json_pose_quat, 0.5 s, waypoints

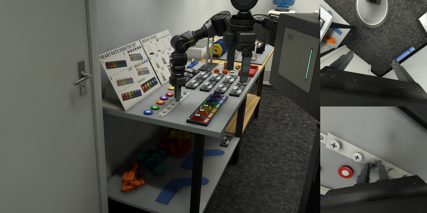R 413 -624 25, 0 0 -100, -17 98 0, 23. L 371 110 385, 0 0 -100, 0 100 0, 110. Base. Camera 696 990 656, -11 -92 -39, -99 11 2
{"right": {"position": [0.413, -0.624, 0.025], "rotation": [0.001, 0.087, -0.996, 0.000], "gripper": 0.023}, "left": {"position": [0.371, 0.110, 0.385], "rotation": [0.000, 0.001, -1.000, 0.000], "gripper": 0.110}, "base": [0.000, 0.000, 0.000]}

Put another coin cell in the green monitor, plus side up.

{"right": {"position": [0.385, -0.606, 0.071], "gripper": 0.013}}
